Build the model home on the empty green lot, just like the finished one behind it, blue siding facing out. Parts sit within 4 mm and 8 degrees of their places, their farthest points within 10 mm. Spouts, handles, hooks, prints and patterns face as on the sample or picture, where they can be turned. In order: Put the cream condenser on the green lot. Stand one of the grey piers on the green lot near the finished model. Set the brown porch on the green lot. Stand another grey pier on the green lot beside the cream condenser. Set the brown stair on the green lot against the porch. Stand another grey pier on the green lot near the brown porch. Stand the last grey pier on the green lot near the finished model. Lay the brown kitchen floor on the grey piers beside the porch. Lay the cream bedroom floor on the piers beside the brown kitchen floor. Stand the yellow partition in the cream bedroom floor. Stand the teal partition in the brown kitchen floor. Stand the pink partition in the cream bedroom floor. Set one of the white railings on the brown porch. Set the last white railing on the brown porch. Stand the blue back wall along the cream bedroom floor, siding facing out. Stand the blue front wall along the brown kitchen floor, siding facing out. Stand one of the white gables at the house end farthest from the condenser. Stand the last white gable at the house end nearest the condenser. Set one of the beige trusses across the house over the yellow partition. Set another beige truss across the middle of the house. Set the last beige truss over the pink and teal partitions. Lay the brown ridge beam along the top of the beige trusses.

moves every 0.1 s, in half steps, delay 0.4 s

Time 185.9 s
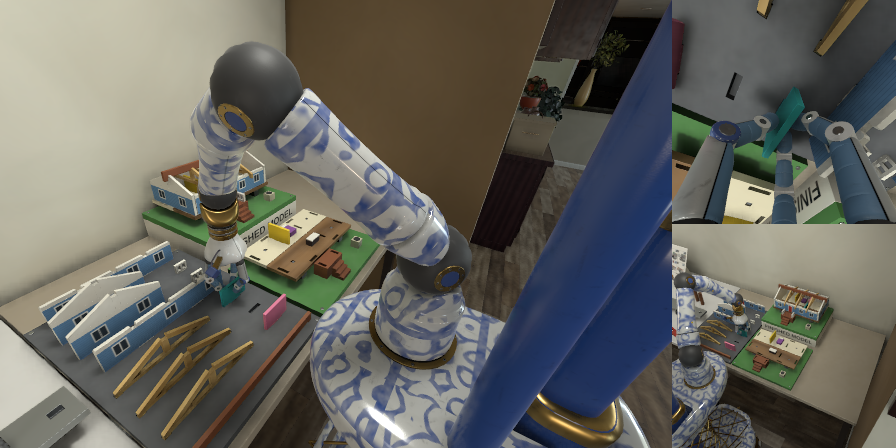C531 R445632387499600500412499548012t500485647i513507647m489507648e481515337

Rt500527482i473483477m529481472
Rm528480473
Ri476483479m527480474
hold
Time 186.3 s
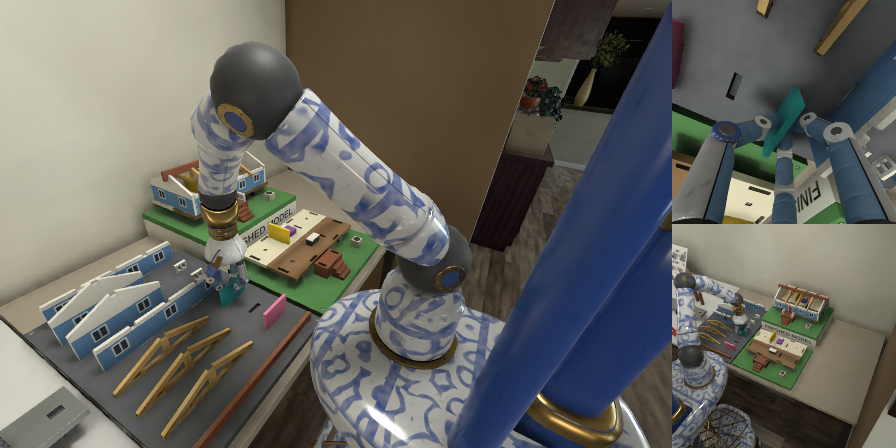C531 R445632387499600500412499548006t500486647i508505645m493505647e481515337

Rt500525484
hold
R500498500
R500486500
R501472502500502500500i477482479m526479474
R509458511500508500500
R521450522500516500500
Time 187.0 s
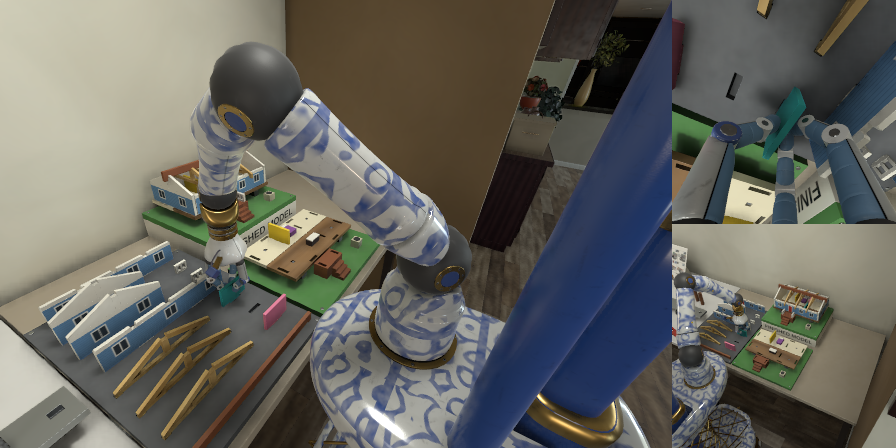C531 R445632387499600500412500548002t500488646i506505644m495505645e481515337

R538444544498534499500e523478506
R555444563498552501500e519482514
R566448576498562499500
R573454582498566499500t500526483m525478474
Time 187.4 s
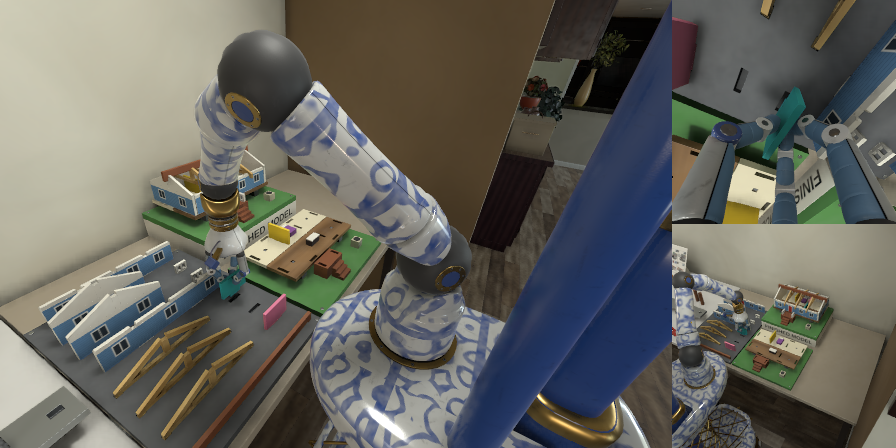C531 R447625388499600500414499552002t500488646i506505644m495505645e483513336

R574460585498566499500
R578464588498564499500e497502541
R578468588499562498500i478481480
R576472587499562498500
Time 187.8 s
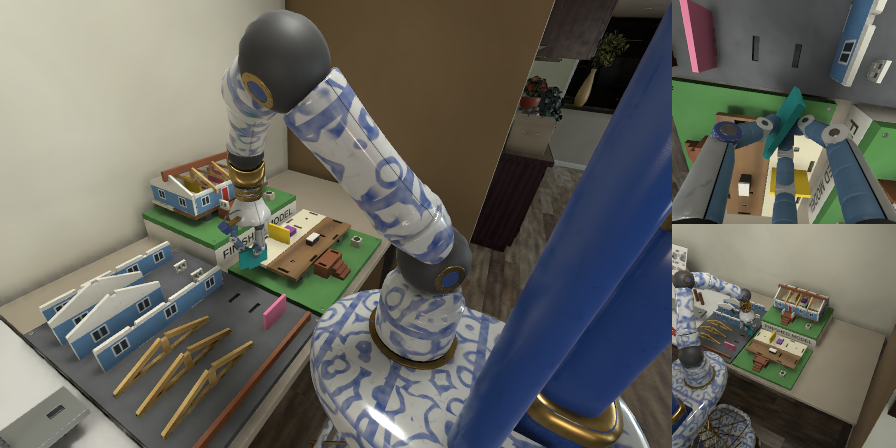C531 R459614402499600499440500580002t500488646i506505644m495505645e488508339

R578476588499564498500
R580480588499566498500e486524565
R578486588499568498500e487532571
R572496584498566499500e490536576
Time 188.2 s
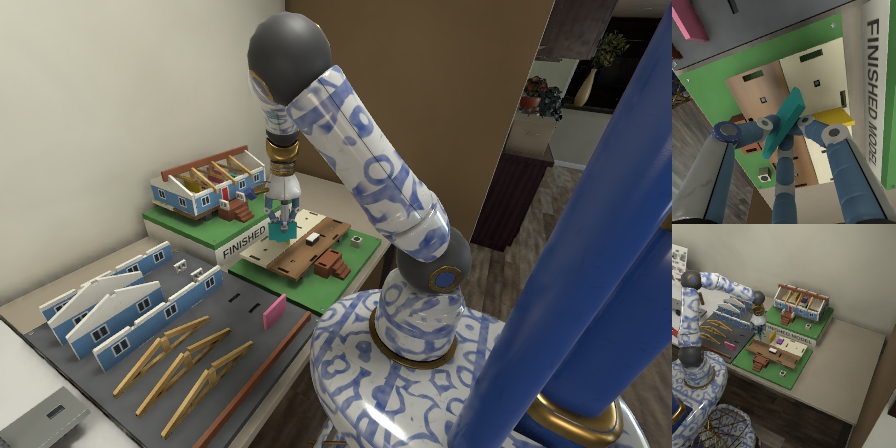C531 R475606420498600498483502599002t500488646i506505644m495505645e488508348

R557528565500546500500i479481481m525477475
R540560544501528498500
R519572522
R506564508
